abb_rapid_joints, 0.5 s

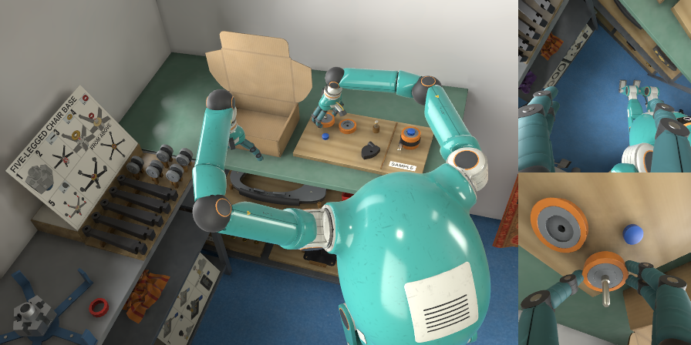R joints 121 41 -79 70 86 -77 -50, 665 -39 61, 25 7 -97, -28 96 0, 56, tips 0 -37 145, 12 36 146, -12 37 147. L joints 61 137 -5 107 -41 103 -64, 338 372 315, 0 0 -100, 0 -100 0, 126, tips 0 75 145, 12 -74 147, -12 -74 147. Torso joints 340. Base. Camera -724 489 1431, 66 -11 -74, -30 -95 -12
T_ROB_R: MoveAbsJ [120.8,41.1,-79.3,70.4,86.4,-77.4,-49.6], vmax, fine, tool0;
T_ROB_R: g_MoveTo 56.3;
T_ROB_R: Set_thumb [0.0,-37.0,145.2];
T_ROB_R: Set_index [11.5,35.7,146.5];
T_ROB_R: Set_middle [-11.5,37.1,146.7];
T_ROB_L: MoveAbsJ [60.7,137.0,-4.6,107.0,-41.0,102.5,-64.4], vmax, fine, tool0;
T_ROB_L: g_MoveTo 126.1;
T_ROB_L: Set_thumb [0.0,75.1,145.4];
T_ROB_L: Set_index [11.5,-74.1,146.5];
T_ROB_L: Set_middle [-11.5,-74.1,146.5];
Set_torso [339.7];
Set_base [0.0,0.0,0.0];

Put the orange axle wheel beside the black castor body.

T_ROB_R: MoveAbsJ [121.8,50.2,-80.2,100.1,84.8,-78.9,-28.4], vmax, fine, tool0;
T_ROB_R: g_MoveTo 41.7;
T_ROB_R: Set_thumb [0.0,-22.8,142.4];
T_ROB_R: Set_index [11.5,24.5,144.7];
T_ROB_R: Set_middle [-11.5,24.4,144.8];
T_ROB_L: MoveAbsJ [60.7,137.2,-4.4,106.8,-40.9,102.7,-64.5], vmax, fine, tool0;
Set_torso [338.1];
Set_base [-0.3,0.0,0.0];
